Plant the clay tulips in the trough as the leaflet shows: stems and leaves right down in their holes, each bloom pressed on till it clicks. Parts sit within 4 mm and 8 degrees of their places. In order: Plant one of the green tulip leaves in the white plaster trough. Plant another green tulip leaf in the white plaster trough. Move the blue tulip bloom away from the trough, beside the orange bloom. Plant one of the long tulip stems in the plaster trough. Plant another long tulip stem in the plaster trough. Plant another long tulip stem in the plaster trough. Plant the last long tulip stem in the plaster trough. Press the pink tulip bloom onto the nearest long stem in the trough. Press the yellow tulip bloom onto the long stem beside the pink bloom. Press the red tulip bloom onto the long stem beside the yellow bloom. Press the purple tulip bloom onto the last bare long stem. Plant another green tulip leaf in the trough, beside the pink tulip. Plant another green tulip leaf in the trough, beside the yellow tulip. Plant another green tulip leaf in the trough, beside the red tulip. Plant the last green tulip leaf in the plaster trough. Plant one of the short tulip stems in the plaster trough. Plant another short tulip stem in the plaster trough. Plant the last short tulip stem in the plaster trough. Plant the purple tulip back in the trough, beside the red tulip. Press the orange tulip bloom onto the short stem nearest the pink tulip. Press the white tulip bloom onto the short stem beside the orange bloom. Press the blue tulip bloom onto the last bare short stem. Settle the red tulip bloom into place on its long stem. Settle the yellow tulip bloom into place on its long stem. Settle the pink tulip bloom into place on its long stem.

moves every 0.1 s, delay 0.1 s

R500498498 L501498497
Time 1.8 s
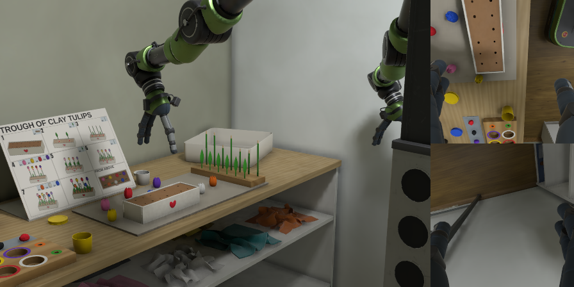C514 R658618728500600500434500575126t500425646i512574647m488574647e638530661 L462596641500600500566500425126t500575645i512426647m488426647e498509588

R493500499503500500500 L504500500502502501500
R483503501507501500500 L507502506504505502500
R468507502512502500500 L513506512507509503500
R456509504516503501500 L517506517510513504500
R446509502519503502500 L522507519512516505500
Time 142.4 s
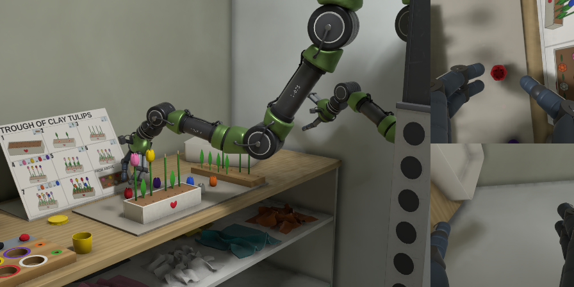C514 R590601803440512579492401509126t500425646i512574647m488574647e672608697 L433637686471593476438500578043t500531645i512471646m488470646e539595651

L498520497
L500519499
L501517499
L502511500
L501505500
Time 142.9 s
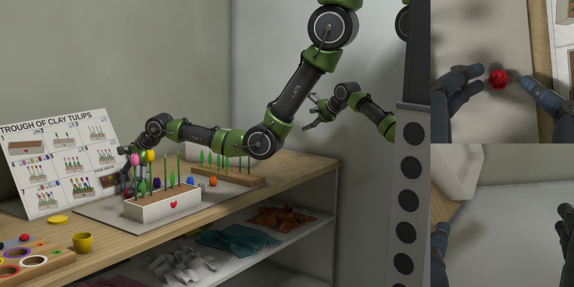C514 R590601803440512579492401509126t500425646i512574647m488574647e672608697 L432645685471593476438500578043t500531645i512471646m488470646e539596651

hold
hold
hold
Lt500496500i500504500m500504500
hold
Lt500496500i500504500m500504500
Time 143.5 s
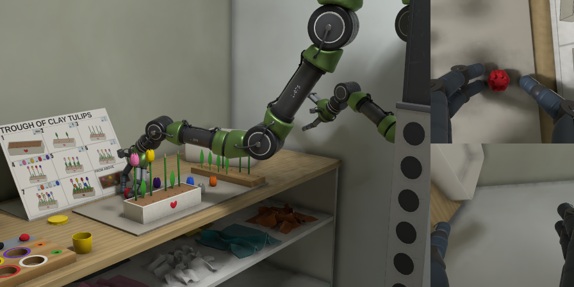C514 R590601803440512579492401509126t500425646i512574647m488574647e672608697 L432646685471593477438500578038t500528645i512473646m488473646e539596651

Lt500496500i500504500m500504500
Lt500496500i500504500m500504500
Lt500496500i500504500m500504500
Lt500496500i500504500m500504500
Lt500496500i500504500m500504500
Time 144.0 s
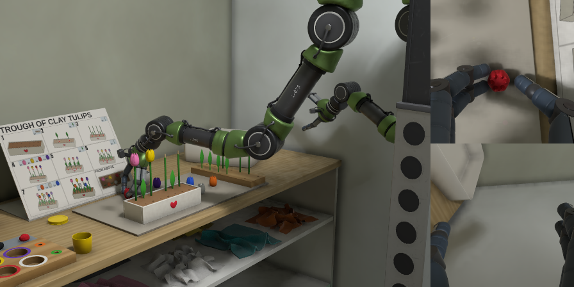C514 R590601803440512579492401509126t500425646i512574647m488574647e672608697 L432646685471593477438500578028t500523645i512478646m488478646e539596651

Lt500496500i500504500m500504500
Lt500496500i500504500m500504500
Lt500496500i500504500m500504500
Lt500501500i500504500m500504500
Lt500495498i500504499m500504499
Lt500482492i500513495m500513495
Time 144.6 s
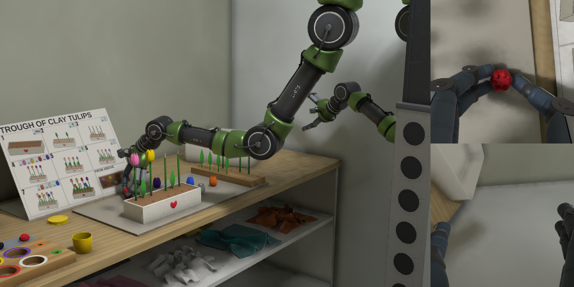C514 R590601803440512579492401509126t500425646i512574647m488574647e672608697 L432646685471593477438500578020t500520645i512483647m488483647e539596651

Lt500470485i500521491m500520491
Lt500469483i500523489m500523489
L501498499i500524489m500524489
L501495499
L501490499t500472485
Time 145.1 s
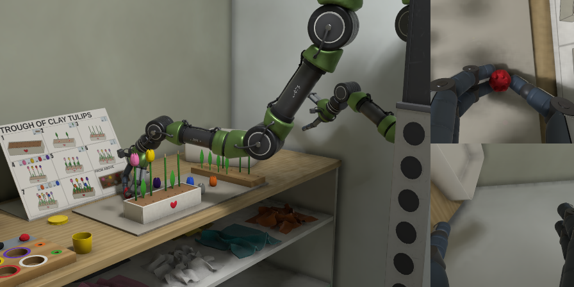C514 R590601803440512579492401509126t500425646i512574647m488574647e672608697 L432646685471593477438500578015t500516644i512483646m488483646e539596651

L501482500500502500500i500525488m500525488
L502474500500504500500
L506466498500506500500
L512461496500507500500
L522456494500508500500
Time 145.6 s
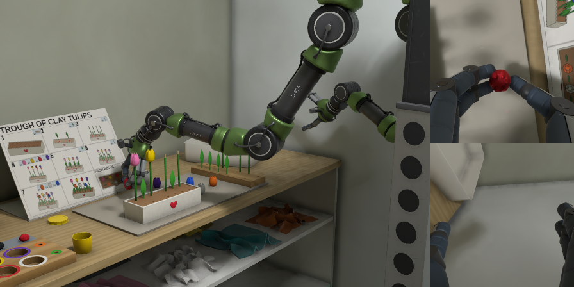C514 R590601803440512579492401509126t500425646i512574647m488574647e672608697 L433634684469593479443500582015t500516644i512484646m488483646e540596650

L531453492500510500500
L537451491500511500500
L540450490500511499500
L541450490500511499500
L541451488500511499500
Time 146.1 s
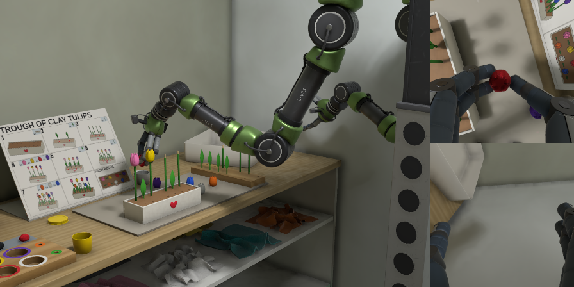C514 R590601803440512579492401509126t500425646i512574647m488574647e672608697 L448614681466593484456499590015t500516644i512484646m488483646e547600646

L545457484499512499500
L548464479499512499500
L550476475500511499500
L547487473500510499500
L532500477500507499500
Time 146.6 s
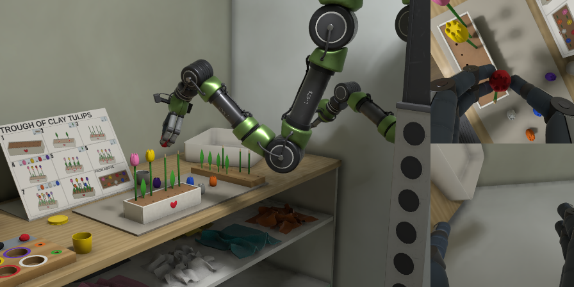C514 R590601803440512579492401509126t500425646i512574647m488574647e672608697 L466600673464593490471499596015t500516644i512484646m488483646e553603642

L515509484
L504510491
hold
hold
hold
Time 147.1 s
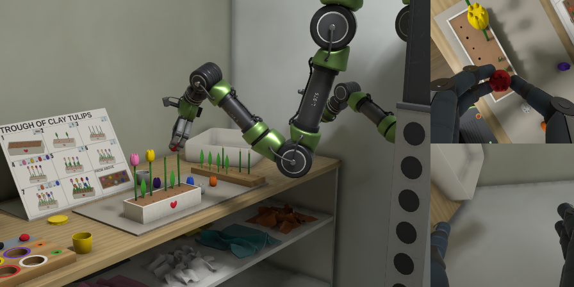C514 R590601803440512579492401509126t500425646i512574647m488574647e672608697 L472603668464593491476500597015t500516644i512484646m488483646e561605638

hold
L496499498499501499500
L491499497498501498500
L486500496498500497500
L485500495498500496500t500473486
L486500495498500497500
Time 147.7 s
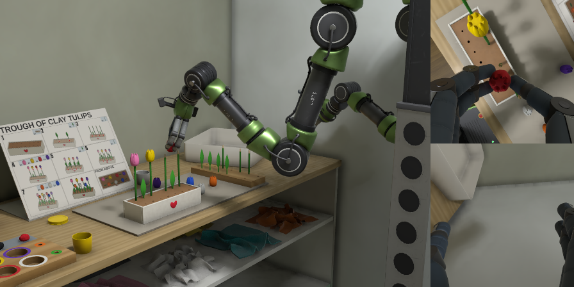C514 R590601803440512579492401509126t500425646i512574647m488574647e672608697 L467603667467594489476503597015t500516644i512484646m488483646e555604639

L490500496498500498500
L495501498
L499502499
L500503500
L501503500
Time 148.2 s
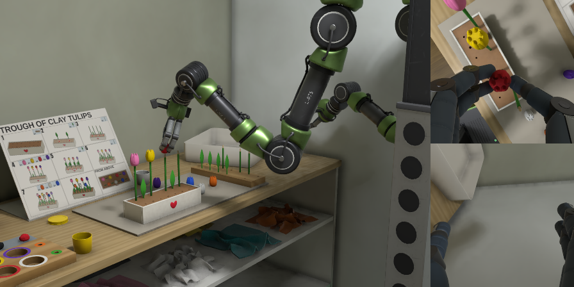C514 R590601803440512579492401509126t500425646i512574647m488574647e672608697 L465604666469594487476505597015t500516644i512484646m488483646e552603640

L501504499
L501503499
L501502499
hold
hold
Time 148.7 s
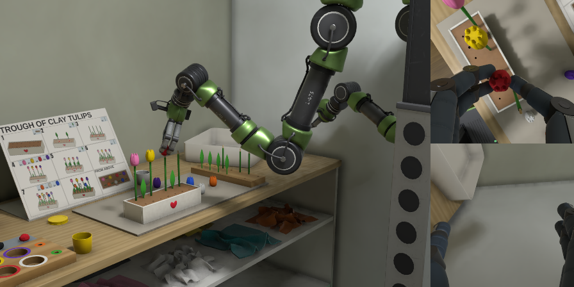C514 R590601803440512579492401509126t500425646i512574647m488574647e672608697 L465605666469594487476505597015t500516644i512484646m488483646e553603639

hold
L501502500
L501504500
L501508500
L501510499
L501511499m500526487
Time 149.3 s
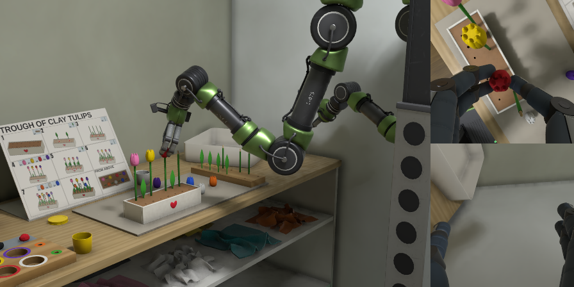C514 R590601803440512579492401509126t500425646i512574647m488574647e672608697 L464607666469594487476505597015t500516644i512484646m488483646e554604639

L501514499499500499500
L500515500497500498500
L499514501495500497500t500471484i500524489m500523489
L498514499499500495500
L498513497504500494500
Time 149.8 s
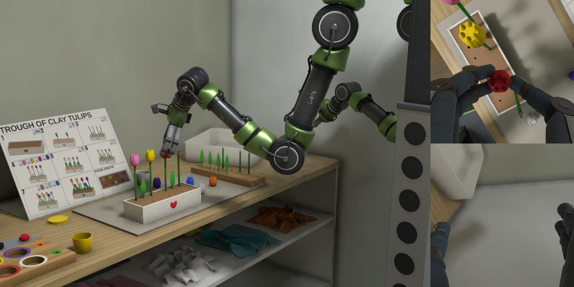C514 R591601803440512579493401509126t500425646i512574647m488574647e672607697 L465608666469594484476508597015t500515643i512483645m488483645e554603640

L500513495507500497500
L502513496507500503500
L503513498502500506500
L503513500496500505500
L500513501494500500500
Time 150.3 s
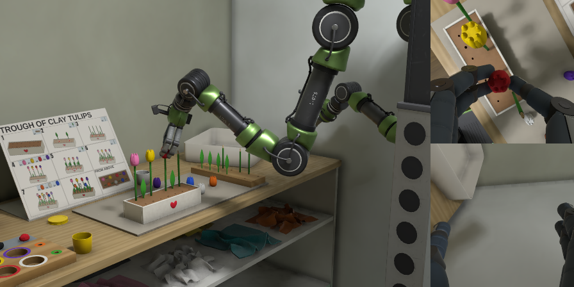C514 R591601803440512579493401509126t500425646i512574647m488574647e672608697 L465608666465593489476503597015t500515643i512483645m488483645e557604638

L498513501496500495500
L497513499500500494500
L498513498502500496500
L500513497
hold
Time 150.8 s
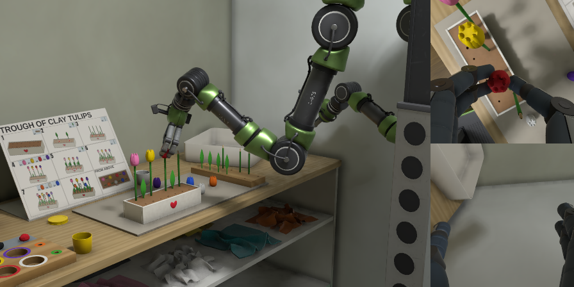C514 R591601803440512579493401509126t500425646i512574647m488574647e672608697 L464608666467594487477506597015t500514643i512483645m488483645e555604639

hold
hold
L500506499
L500499499
L500498499
hold
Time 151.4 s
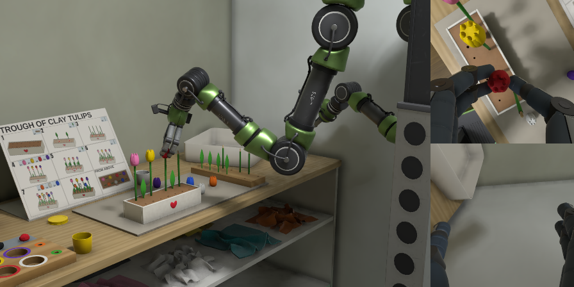C514 R591601803440512579492401509126t500425646i512574647m488574647e672608697 L465607666468594487477506597015t500515643i512483645m488482645e554604639

hold
hold
hold
hold
Lt500486494i500513496m500513496
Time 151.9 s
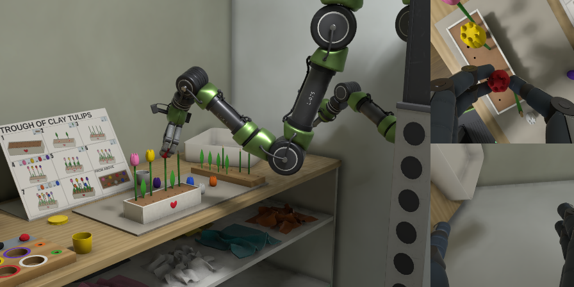C514 R590601803440512579492401509126t500425646i512574647m488574647e672608697 L465607666469594487477506597015t500515643i512482646m488482646e555604639

Lt500501500i500501500m500501500
Lt500501500i500499500m500499500
Lt500502500i500497500m500497500
Lt500502500i500496500m500496500
Lt500509501i500491500m500491500
Lt500512501i500490500m500490500
Lt500510501i500493500m500493500
L501499500t500506501
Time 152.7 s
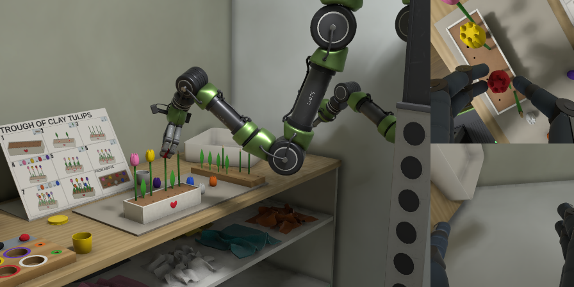C514 R590601803440512579492401509126t500425646i512574647m488574647e672608697 L465608666469594487477506597036t500526644i512472646m488472646e555604639

Lt500503501
L502493500
L504483500m500500501
L504474505
L504470513500500501500
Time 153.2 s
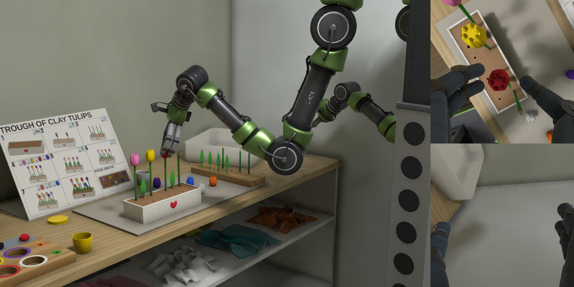C514 R590601803440512579492401509126t500425646i512574647m488574647e672608697 L465604666469594487477505597043t500530645i512471646m488470646e552603640

L500476527501501502500
L494490542501502503500
L491509551500502504500
L490527551500503506500
L491539547501503506500
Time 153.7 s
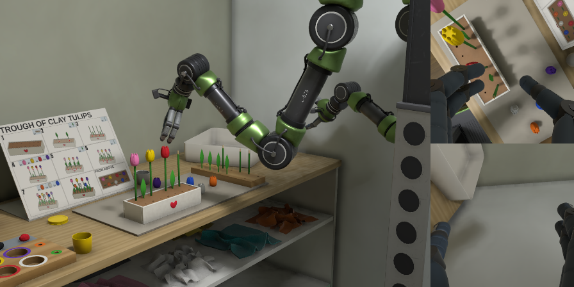C514 R590601803440512579492401509126t500425646i512574647m488574647e672608697 L463600681465593488478504597043t500530645i512471646m488471647e549601646

L492545543501503507500
L492548541501503507500
L492549541501503507500
L492549541501503506500
L492548539501503506500
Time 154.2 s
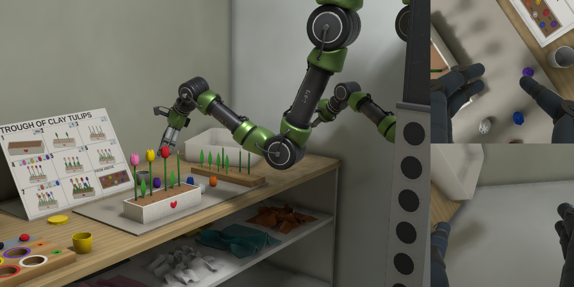C514 R590601803440512579492401509126t500425646i512574647m488574647e672608697 L459617699457590490482502598043t500530645i512471646m488471647e554602648

L493542534501503505500
L495534527501502504500
L497522518501501503500
L499512509501501502500
hold
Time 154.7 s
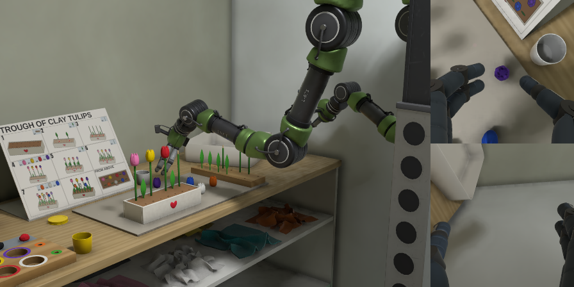C514 R590601803440512579492401509126t500425646i512574647m488574647e672608697 L456635713451587492485501599043t500530645i512471646m488471647e555602652

L501500500
hold
L501499499
L500501499
L496506498
L493513497
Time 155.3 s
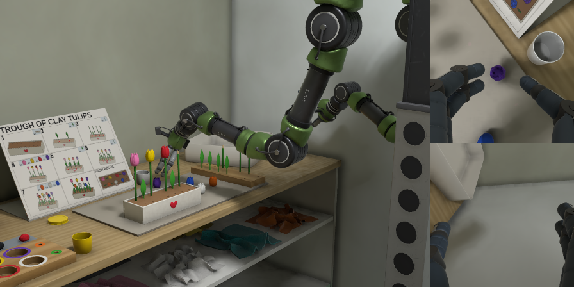C514 R590601803440512579492401509126t500425646i512574647m488574647e672608697 L455636714451587493485500599043t500530645i512471646m488471647e555602652

L492518497
L495520497
L497520499
L500518499
L501512499
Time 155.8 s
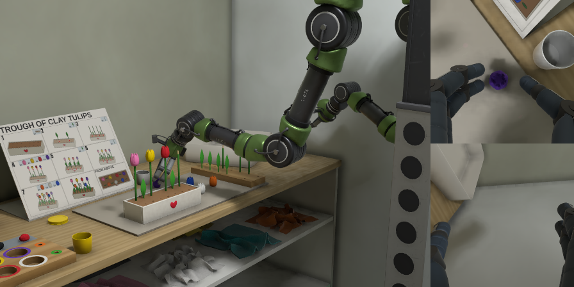C514 R590601803440512579492401509126t500425646i512574647m488574647e672608697 L453644713451587493485500599043t500530645i512471646m488471647e554602651

L501505499
hold
hold
hold
Lm500502499
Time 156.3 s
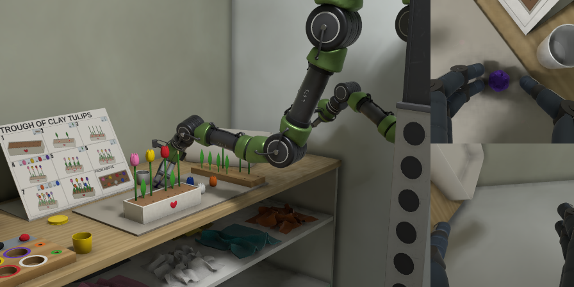C514 R590601803440512579492401509126t500425646i512574647m488574647e672608697 L453646713451587493485500599042t500530645i512471646m488471647e554602651

Lt500496500i500504500m500506499
Lm500506500
Lt500496500
Lt500496500i500504500m500504500
Lt500496500i500504500m500505500
Lt500496501m500505500
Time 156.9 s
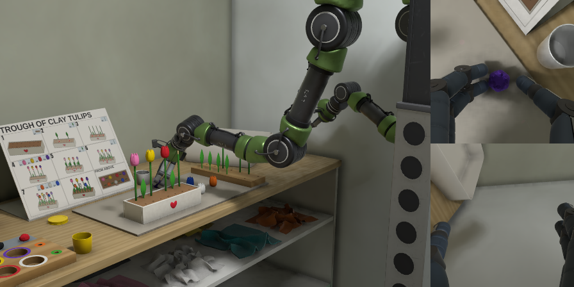C514 R590601803440512579492401509126t500425646i512574647m488574647e672608697 L453646713451587493485500599031t500525645i512476646m488478647e555602651

Lt500496500i500504500m500505500
Lt500496500i500504500m500505500
Lt500495500m500505500
Lt500495500i500504501m500505500
Lt500501500i500504501m500501500
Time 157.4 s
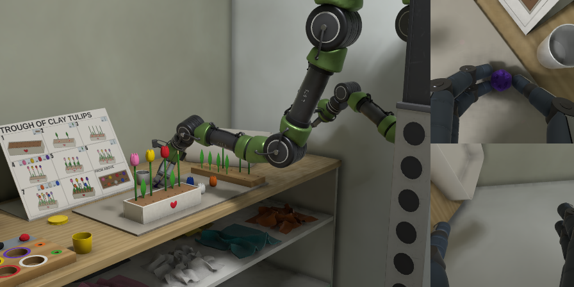C514 R590601803440512579492401509126t500425646i512574647m488574647e672608697 L453646713451587493485500599021t500519646i512481646m488482647e554602651

Li500504500
Lt500492497i500505498m500507497
Lt500478491i500512495m500517494
Lt500473488i500515493m500520492
Lt500476489i500516493
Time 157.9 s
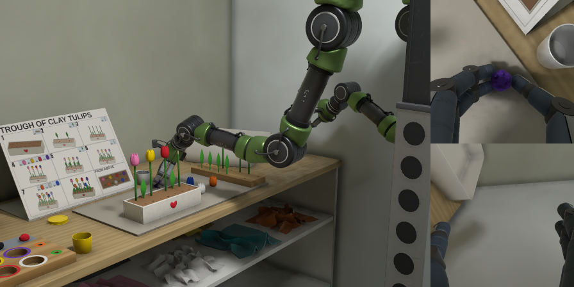C514 R590601803440512579492401509126t500425646i512574647m488574647e672608697 L453646713451587493485500599017t500517645i512483646m488483647e554602651

L501497500i500517493m500521492
L501493500t500477489m500521491
L501486500i500518493m500522491
L501477499500501501500t500476488i500518492
L503469496500502501500i500519492m500523490
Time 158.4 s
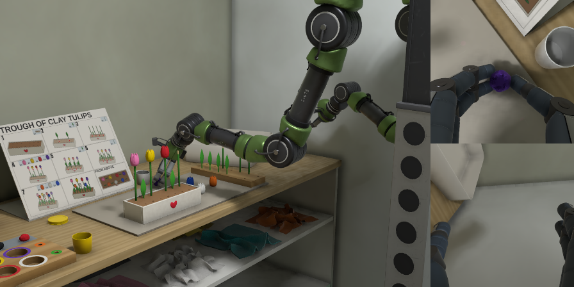C514 R590601803440512579492401509126t500425646i512574647m488574647e672608697 L453642713450587493486500599017t500517644i512483646m488483647e554602651

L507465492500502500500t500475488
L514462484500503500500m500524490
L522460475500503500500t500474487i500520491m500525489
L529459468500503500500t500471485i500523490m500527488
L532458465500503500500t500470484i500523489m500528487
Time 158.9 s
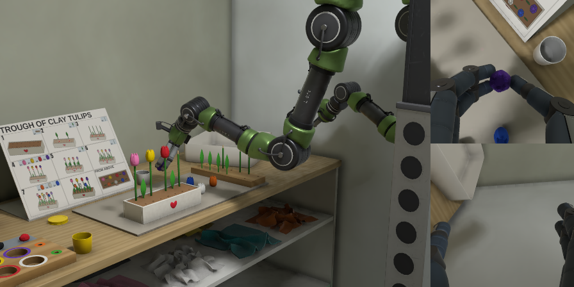C514 R590601803440512579492401509126t500425646i512574647m488574647e672608697 L458628707450586495489500599016t500516644i512483646m488483647e557603649

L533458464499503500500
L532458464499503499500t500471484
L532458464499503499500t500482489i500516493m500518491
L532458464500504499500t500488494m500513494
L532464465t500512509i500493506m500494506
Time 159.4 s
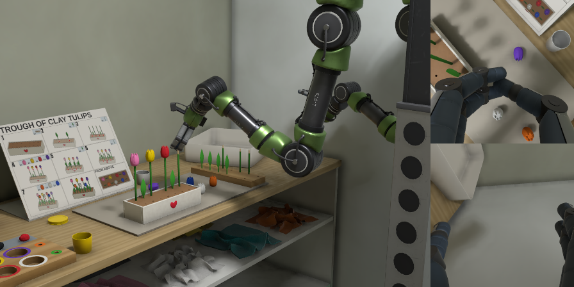C514 R590601803440512579492401509126t500425646i512574647m488574647e672608697 L473608690450586498495500600000t500499636i512497641m488498641e567606641

L522477475500502500500t500511509i500494506m500495506
L512490487t500508507i500496504m500497504
L504497496t500502503i500501501m500501501
Lt500497501i500504500m500503500
Lt500497499i500502499m500503499
